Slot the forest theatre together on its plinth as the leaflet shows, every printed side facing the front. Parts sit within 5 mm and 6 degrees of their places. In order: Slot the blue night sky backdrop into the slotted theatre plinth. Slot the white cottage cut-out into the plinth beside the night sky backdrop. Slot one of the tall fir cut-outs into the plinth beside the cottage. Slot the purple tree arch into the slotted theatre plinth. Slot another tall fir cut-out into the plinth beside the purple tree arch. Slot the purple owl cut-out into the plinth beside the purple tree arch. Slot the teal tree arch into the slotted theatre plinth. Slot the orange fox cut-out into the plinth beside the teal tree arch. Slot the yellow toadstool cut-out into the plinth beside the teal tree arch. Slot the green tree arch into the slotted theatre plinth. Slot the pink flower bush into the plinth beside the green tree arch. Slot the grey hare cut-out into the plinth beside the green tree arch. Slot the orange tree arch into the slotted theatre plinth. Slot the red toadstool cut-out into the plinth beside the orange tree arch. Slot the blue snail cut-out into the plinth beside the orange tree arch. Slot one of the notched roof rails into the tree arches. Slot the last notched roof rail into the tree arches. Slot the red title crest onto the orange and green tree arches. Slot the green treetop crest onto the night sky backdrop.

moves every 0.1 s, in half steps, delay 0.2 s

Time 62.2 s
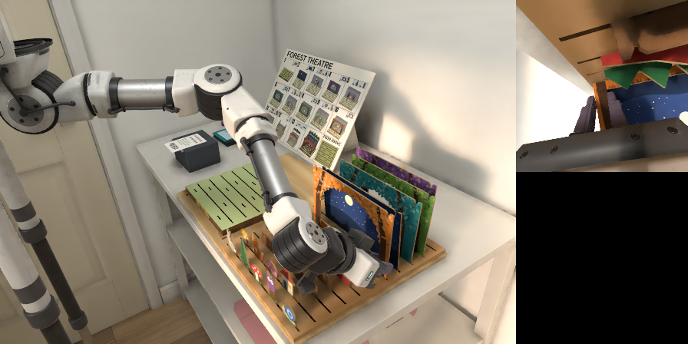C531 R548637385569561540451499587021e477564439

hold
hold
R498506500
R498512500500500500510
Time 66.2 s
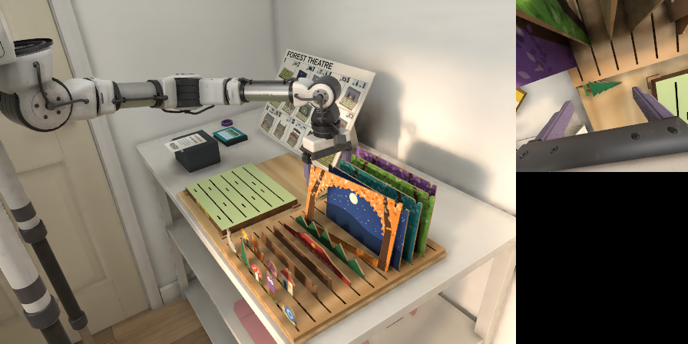C531 R535638463503600495410501456099e447581496

R503516494502502502500
R505532491504504503500
R506538489
R503532492502502500500
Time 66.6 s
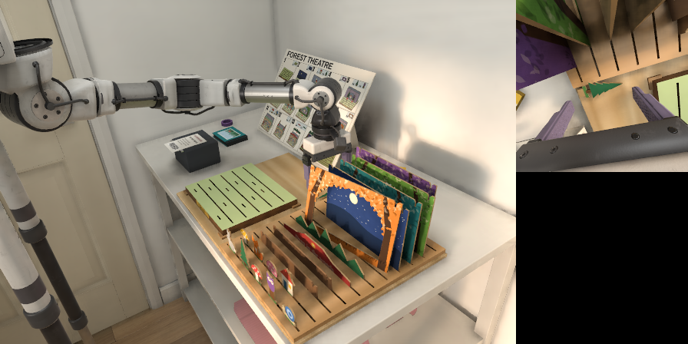C531 R536641462502600496410500457099e448581496

R501524496
R502518500
Re502496500
R500504500
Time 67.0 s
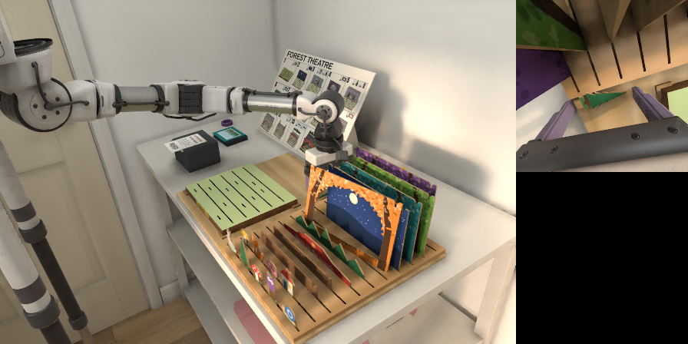C531 R536647461502600497409500458099e449584493

hold
R500502500500500500497
hold
hold
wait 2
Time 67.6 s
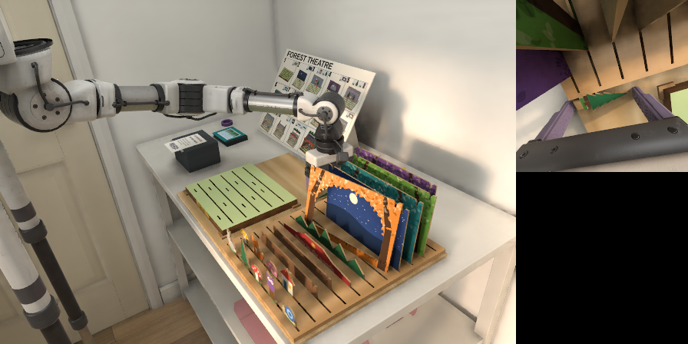C531 R536647461501600497409500458099e450583493

R500502500500500500497
hold
R500502500500500500497
hold
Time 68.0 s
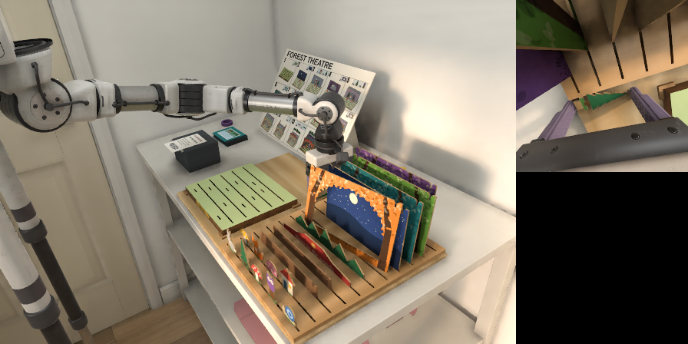C531 R536647461502600497409500458093e450583493

R500502500500500500497
hold
R500502500500500500497
hold
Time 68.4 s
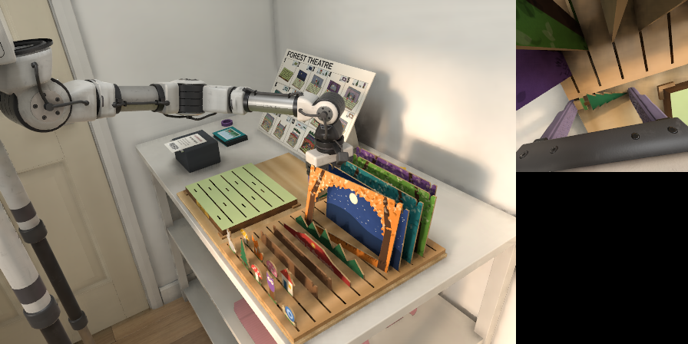C531 R536647461501600497409500458087e450583493

R500502500500500500497
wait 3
R497496510504500503500
R491490521507500507500
R485488536514500512500
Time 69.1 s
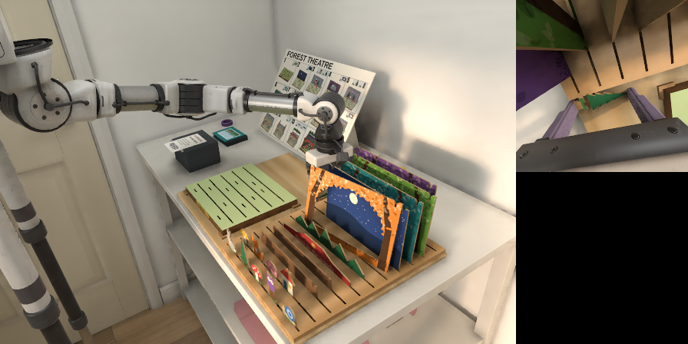C531 R536647461501600497409500458084e450583493

R479492549520498517500
R478500557521498519500
R478506553519498519500
R484510538516500514500
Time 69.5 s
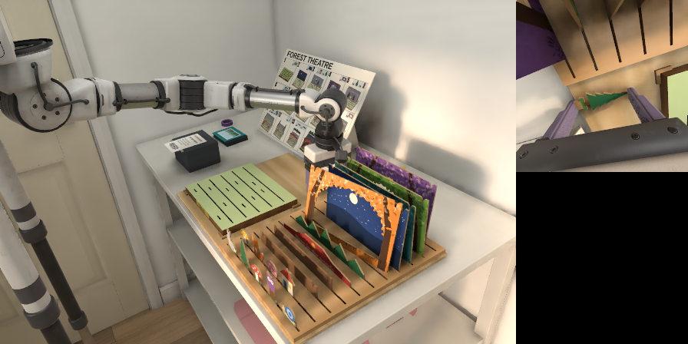C531 R533646468493600507409497458084e451580493

R490510525511500508500
R494512513
hold
R500504502500500502500
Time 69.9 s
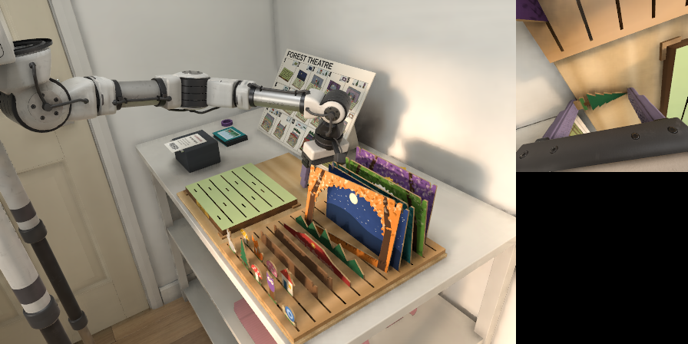C531 R530646476484597518410494457084e453578492

hold
hold
hold
hold
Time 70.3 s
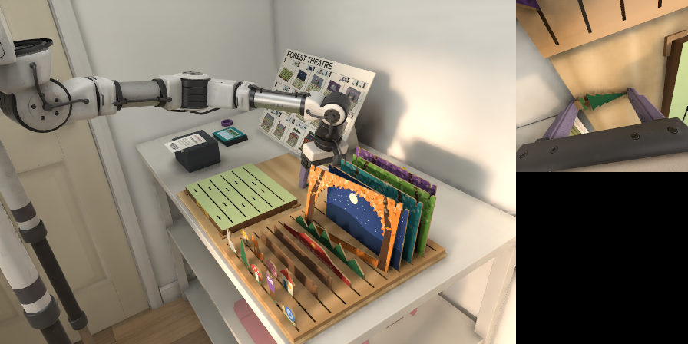C531 R530648478483597519410492457084e453579492

R500500498
R503500496
hold
hold
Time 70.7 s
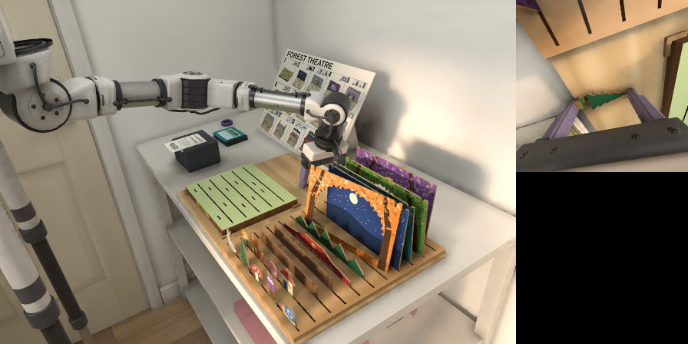C531 R530648477483597519410492457084e453579492

hold
hold
hold
R500502500500500500511
